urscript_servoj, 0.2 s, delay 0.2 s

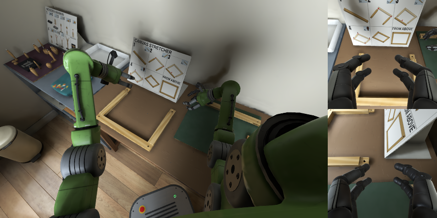R joints 36 -16 69 48 78 -110 52, 547 -331 86, 51 45 -73, 66 -75 0, 53, tips 18 -35 147, 18 34 146, -18 34 146, -18 -34 146. L joints -10 12 63 52 62 -115 97, 649 -10 264, 41 -49 -77, -76 -64 0, 53, tips 18 35 146, 18 -35 146, -18 -34 146, -18 34 146. Torso joints 650. Base. Head -19 54. Camera 103 -24 727, 55 -19 -81, -32 -95 0
servoj([0.6326, -0.2706, 1.2107, 0.8354, 1.3533, -1.9233, 0.9151]) # right
rq_move(147) # right
set_thumb([0.018, -0.035, 0.147]) # right
set_index([0.018, 0.034, 0.146]) # right
set_middle([-0.018, 0.034, 0.146]) # right
set_ring([-0.018, -0.034, 0.146]) # right
servoj([-0.1792, 0.2012, 1.1077, 0.9083, 1.0871, -2.0058, 1.6997]) # left
rq_move(147) # left
set_thumb([0.018, 0.035, 0.146]) # left
set_index([0.018, -0.035, 0.146]) # left
set_middle([-0.018, -0.034, 0.146]) # left
set_ring([-0.018, 0.034, 0.146]) # left
set_torso([0.650])
set_base([0.000, 0.000, 0.0000])
set_head([-0.3244, 0.9459])

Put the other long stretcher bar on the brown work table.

servoj([0.8525, -0.0558, 1.1276, 0.6454, 1.4728, -2.0754, 0.7962]) # right
set_index([0.018, 0.035, 0.146]) # right
set_base([0.000, 0.000, -0.0001])
